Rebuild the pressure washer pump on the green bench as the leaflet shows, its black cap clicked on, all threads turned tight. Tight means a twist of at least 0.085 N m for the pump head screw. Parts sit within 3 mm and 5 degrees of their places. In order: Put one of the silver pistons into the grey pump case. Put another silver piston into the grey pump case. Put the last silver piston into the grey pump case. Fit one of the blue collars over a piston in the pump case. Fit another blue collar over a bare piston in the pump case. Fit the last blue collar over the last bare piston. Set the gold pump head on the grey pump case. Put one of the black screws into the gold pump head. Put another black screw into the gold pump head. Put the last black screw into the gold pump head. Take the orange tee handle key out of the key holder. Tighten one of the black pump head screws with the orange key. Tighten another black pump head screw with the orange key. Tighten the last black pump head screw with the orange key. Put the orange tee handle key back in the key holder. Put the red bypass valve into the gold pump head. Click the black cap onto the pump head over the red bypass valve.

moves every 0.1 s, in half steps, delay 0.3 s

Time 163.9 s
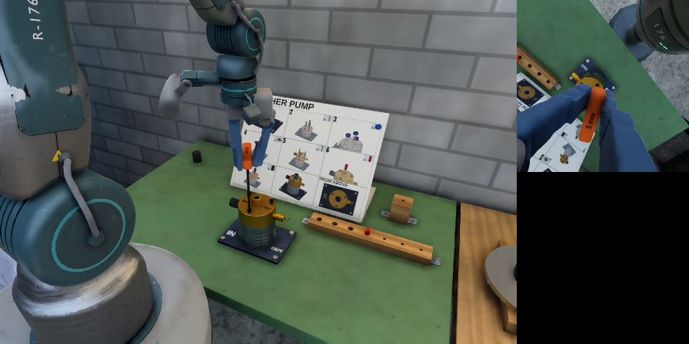C531 R486585401499600500401499487018e446456342

R522496514501382498500
R516496518501382498500
R513498521501386498500
R508498518501406498500
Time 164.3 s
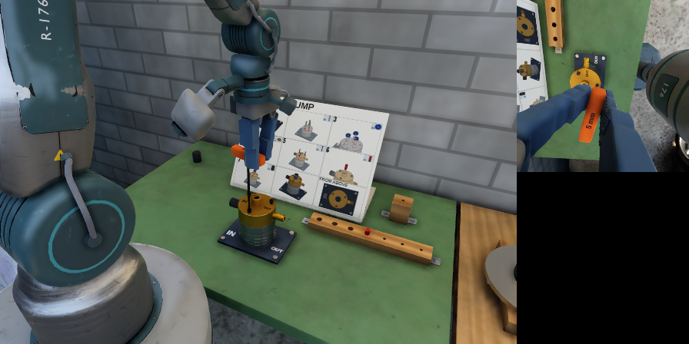C531 R492585402499600500443499418018e449457345

R505498513501434498500
R500498504501464498500
R499498502501484498500
hold
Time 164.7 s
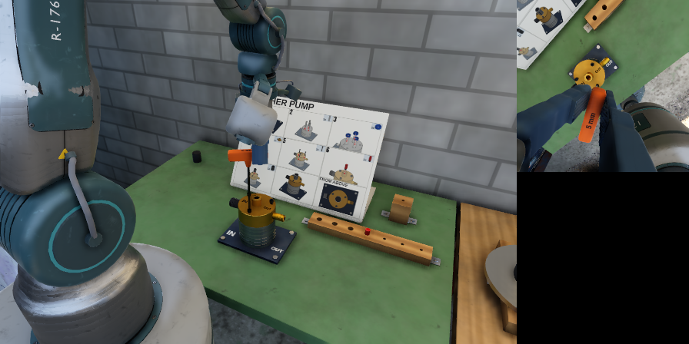C531 R495585406499600500511500401018e452458348

R498496499
R498496499500500500500
hold
R499498497
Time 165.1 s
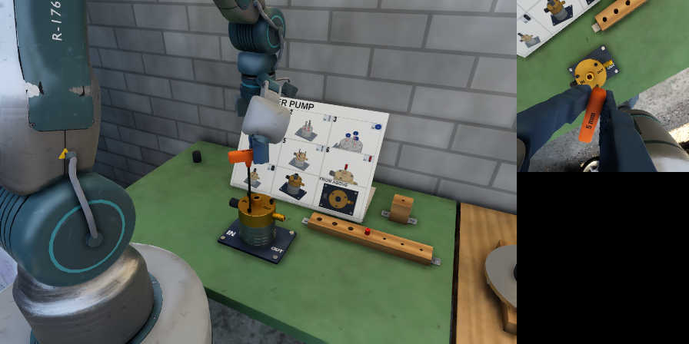C531 R495585407500600500522500403018e452458348

R497500497
R495502496
R494504498
R496506498
R496506498
